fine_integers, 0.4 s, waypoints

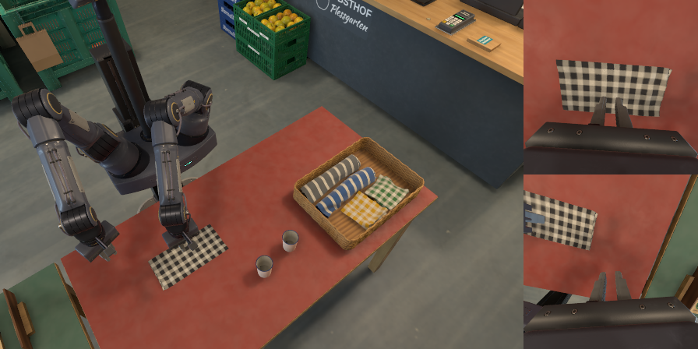R 443 -346 192, 1 0 -100, 34 -94 0, 16. L 503 -129 78, 0 0 -100, -2 -100 0, 16. Base. Camera 1092 -213 1216, -48 34 -80, 59 81 -1
44257,-34594,19216,30922,5385,82,1583,50340,-12869,7804,31393,-285,69,1595,0,0,0

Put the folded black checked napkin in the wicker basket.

44279,-34572,19204,30914,5408,81,1583,50267,-13267,3266,31448,45,-11,5595,-8,0,1
